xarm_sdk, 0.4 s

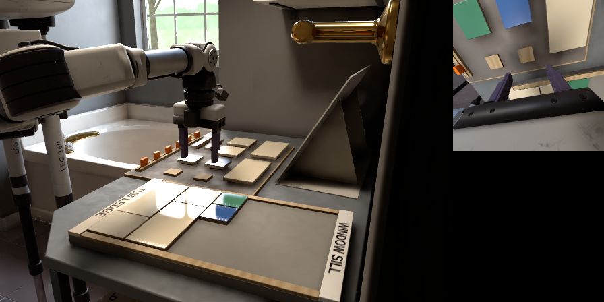R 554 267 78, -3 -1 -100, 98 22 -3, 70. Base. Camera 1070 -339 339, -56 77 -30, 81 58 0
arm.set_servo_cartesian([553.7, 267.4, 77.7, -178.5, 0.0, 102.5])
arm.set_gripper_position(537)
base.move(0.0, 0.0, 0.0)

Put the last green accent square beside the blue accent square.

arm.set_servo_cartesian([476.8, 329.6, 75.6, -179.8, -0.2, 102.4])
arm.set_gripper_position(561)
base.move(-0.1, 0.0, 0.0)
